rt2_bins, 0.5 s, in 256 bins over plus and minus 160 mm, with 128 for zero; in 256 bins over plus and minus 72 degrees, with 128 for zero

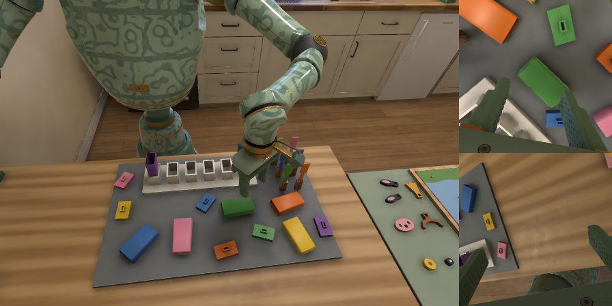R 428 -278 245, 30 37 -88, 0 -92 -39, 110. L 470 333 126, 3 2 -100, 70 -72 1, 55. Base. Camera 850 251 626, -69 4 -72, 1 100 4

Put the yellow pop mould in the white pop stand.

0 128 128 128 128 128 128 0 159 199 92 156 100 91 127 128 128 128
